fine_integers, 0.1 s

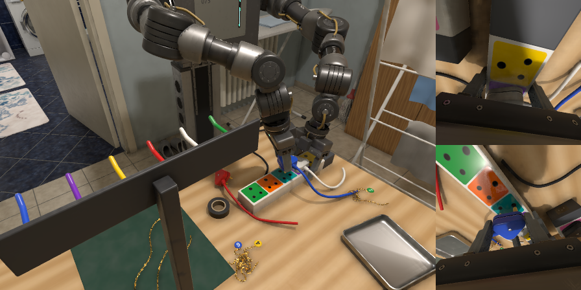R 624 -94 101, 9 24 -97, -95 32 -1, 57. L 620 -5 24, 3 -26 -97, 99 10 0, 68. Camera 1051 -551 618, -69 39 -61, 51 86 -2
62420,-9380,10073,-16982,23709,2165,5683,61968,-450,2419,19654,21793,-2596,6786

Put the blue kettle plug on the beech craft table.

62584,-9317,11619,-17000,23720,2215,4784,61962,-408,2447,19588,21879,-2563,5885
